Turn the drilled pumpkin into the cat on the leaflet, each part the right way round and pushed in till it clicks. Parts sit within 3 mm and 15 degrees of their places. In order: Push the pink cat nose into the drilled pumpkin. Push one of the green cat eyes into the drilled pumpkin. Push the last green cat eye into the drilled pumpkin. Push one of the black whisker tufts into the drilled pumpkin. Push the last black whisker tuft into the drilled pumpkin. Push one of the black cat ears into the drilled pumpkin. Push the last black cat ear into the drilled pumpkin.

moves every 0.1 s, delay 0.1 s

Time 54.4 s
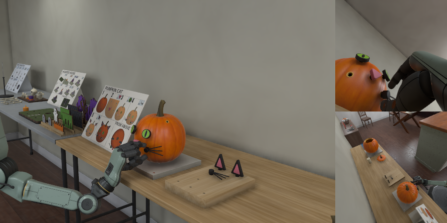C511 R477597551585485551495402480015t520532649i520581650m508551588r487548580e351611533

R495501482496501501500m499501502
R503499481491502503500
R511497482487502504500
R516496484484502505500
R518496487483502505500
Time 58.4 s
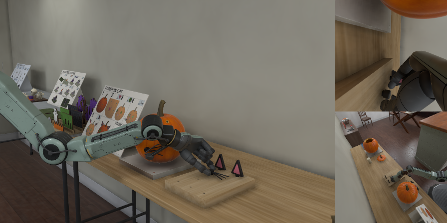C511 R539607536569565468544498590015t520532649i520581650m508552590r487549580e405586530

R500500500
hold
Rt500502500i500497500
Rt500505500i501493500
Rt500505500
Rt500505500i501493500
Rt500504500i500494500
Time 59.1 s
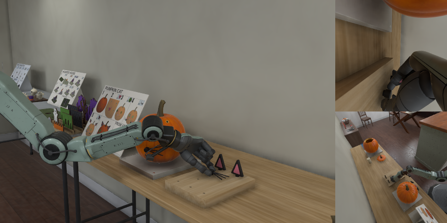C511 R539607535569565468544497590008t520536649i521575651m508552590r487549580e405586530

Rt500504500i500498500
Rt500502499i500495498m500500499
Rt500507498i501490497m500500497r500500498
Rt501512496i502486495m500499496r500500496
Rt501513496m500500496
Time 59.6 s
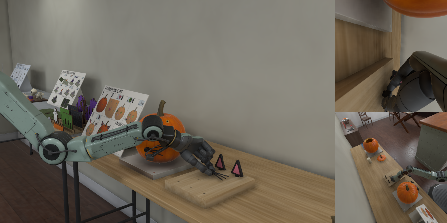C511 R539607536569565469544497590005t520539649i521572650m508552589r487549579e405586530

Ri502487496m501500496r500500496
R500496499m501500496r500500497
R500490500m500500496r500500497
R500483500t501511497m500500496r500501497
R499479500
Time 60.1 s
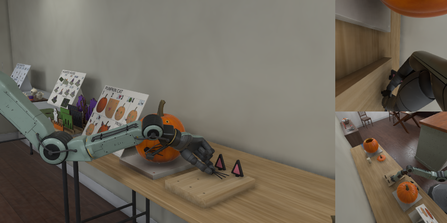C511 R539605536569565469544497590003t520540648i521572650m508552582r487549573e406586530

R496476498503502502500m500500496r500501497
R493475495507504503500
R488477493510507505500m500501497r500501497
R483480491513509506500
R481484491514510506500
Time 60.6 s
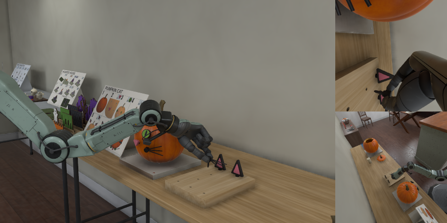C511 R535593534564571471549491587004t519539648i521571650m508553577r487550569e407584528

R480488492515511507500
R480491493515511507500
R479493493514510507500
R479495494514510507500
R479495495514510507500
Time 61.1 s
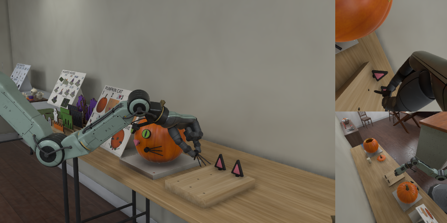C511 R523587530550585481567477571004t519539648i521571650m508553576r487551568e404587525

R478496496514510507500
R478498496514510507500
R478499497514511507500
R478499498514511507500
R478500499514510507500
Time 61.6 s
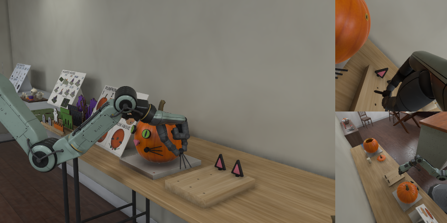C511 R511585528536593497582470549004t519539648i521571650m508553576r487551568e399591523

R479500499514510507500
R478501499514510508500
R478502500514510508500
R479502501513511507500
R479502502513511507500
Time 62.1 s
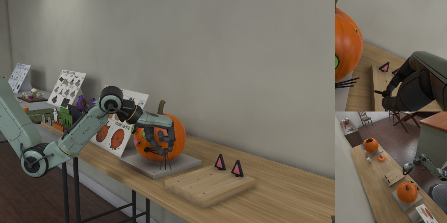C511 R498586528524596517593472523004t519539648i521571650m508553576r487551568e393595521

R479502503514510508500
R479503503514510508500
R479504503513511508500
R480504504513511507500
R480503505513510507500
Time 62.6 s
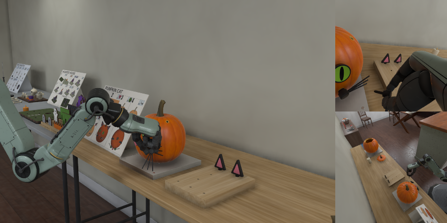C511 R486587530517592537599484497004t519539648i521571650m508553576r487551568e385599522

R480503505514510508500
R481505505514510508500
R482505506513510508500
R482504507513510508500
R482504507513510508500
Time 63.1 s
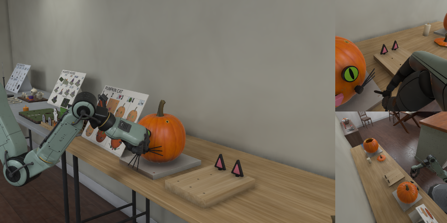C511 R475589534514582556597501475004t519539648i521571650m508553576r487551568e377603523

R483505508513510508500
R484505508513511508500
R484504509513510509500
R484505509513510509500
R486505509513510508500
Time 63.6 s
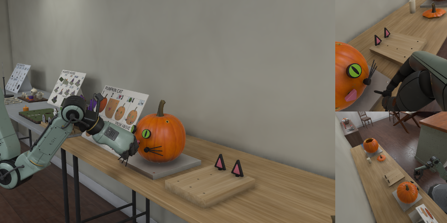C511 R465591539515568572588524459004t519539648i521571650m508553576r487551568e368607525

R487505511513510508500
R487505512513510509500
R488505512513510509500
R489505512513510509500
R490505512513510509500
